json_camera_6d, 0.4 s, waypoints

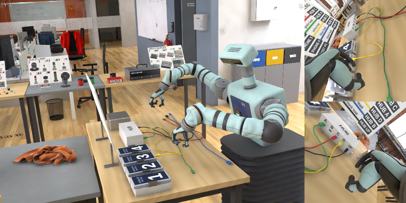R 29 36 1895, 6 96 28, -96 13 -26, 15, tips 14 20 91, 14 59 92, 5 37 62. L 125 201 1412, 5 96 28, 77 14 -62, 12, tips 14 -22 91, 14 -58 92, 5 -36 62. Base. Camera 696, -5 -96 -28
{"right": {"position": [0.029, 0.036, 1.895], "rotation": [0.285, 0.252, -0.925, -0.957, 0.133, -0.258], "gripper": 0.015, "thumb": [0.014, 0.020, 0.091], "index": [0.014, 0.059, 0.092], "middle": [0.005, 0.037, 0.062]}, "left": {"position": [0.125, 0.201, 1.412], "rotation": [0.638, -0.242, 0.731, 0.768, 0.144, -0.624], "gripper": 0.012, "thumb": [0.014, -0.022, 0.091], "index": [0.014, -0.058, 0.092], "middle": [0.005, -0.036, 0.062]}, "base": [0.000, 0.000, 0.000]}

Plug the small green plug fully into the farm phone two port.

{"right": {"position": [0.029, 0.036, 1.895], "rotation": [0.284, 0.253, -0.925, -0.957, 0.133, -0.258], "gripper": 0.015, "thumb": [0.014, 0.021, 0.091], "index": [0.014, 0.059, 0.091], "middle": [0.005, 0.037, 0.062]}, "left": {"position": [0.157, 0.218, 1.362], "rotation": [0.329, -0.281, 0.902, 0.943, 0.044, -0.330], "gripper": 0.012, "thumb": [0.014, -0.022, 0.091], "index": [0.014, -0.058, 0.092], "middle": [0.005, -0.037, 0.062]}, "base": [0.000, 0.000, 0.000]}
